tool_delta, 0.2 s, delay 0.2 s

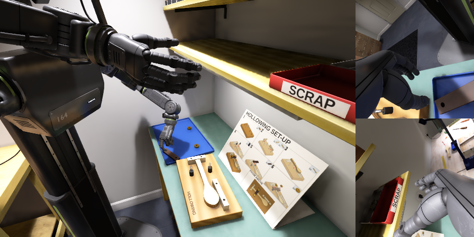R 4 58 310, 92 16 35, 29 30 -91, 81, tips 13 -10 103, 18 89 104, 3 90 105, -11 90 102, -24 88 86. L -100 597 762, 18 98 -8, 64 -5 77, 40, tips 12 -13 105, 20 -66 105, 5 -66 105, -9 -34 55, -18 -32 50. Base. Camera 703, -4 49 87, 100 8 0

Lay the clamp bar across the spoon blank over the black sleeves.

R500500500500500500500 L532531542509500518499t500500500i500500500m500501500l500500500 B500500500
